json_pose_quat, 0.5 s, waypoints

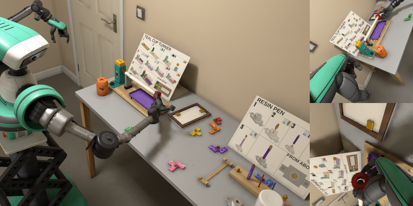R 689 -246 113, 51 81 28, 51 -2 -86, 26, tips 16 21 124, 14 79 125, 6 45 63, -10 43 56, -22 42 51. L 403 301 313, -1 0 -100, -82 58 1, 37, tips 15 -11 124, 15 -82 125, 6 -43 74, -10 -40 66, -21 -39 59. Base. Camera -237 -1183 1068, 55 57 -61, 75 -66 6
{"right": {"position": [0.689, -0.246, 0.113], "rotation": [0.699, -0.598, 0.033, -0.391], "gripper": 0.026, "thumb": [0.016, 0.021, 0.124], "index": [0.014, 0.079, 0.125], "middle": [0.006, 0.045, 0.063], "ring": [-0.010, 0.043, 0.056], "little": [-0.022, 0.042, 0.051]}, "left": {"position": [0.403, 0.301, 0.313], "rotation": [0.006, 0.461, -0.887, -0.001], "gripper": 0.037, "thumb": [0.015, -0.011, 0.124], "index": [0.015, -0.082, 0.125], "middle": [0.006, -0.043, 0.074], "ring": [-0.010, -0.040, 0.066], "little": [-0.021, -0.039, 0.059]}, "base": [0.000, 0.000, 0.000]}

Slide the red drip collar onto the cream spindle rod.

{"right": {"position": [0.690, -0.237, 0.113], "rotation": [0.699, -0.598, 0.032, -0.391], "gripper": 0.012, "thumb": [0.020, 0.064, 0.105], "index": [0.022, 0.030, 0.105], "middle": [0.006, 0.045, 0.062], "ring": [-0.010, 0.043, 0.055]}, "left": {"thumb": [0.015, -0.010, 0.124], "middle": [0.006, -0.043, 0.073], "ring": [-0.010, -0.040, 0.065]}}
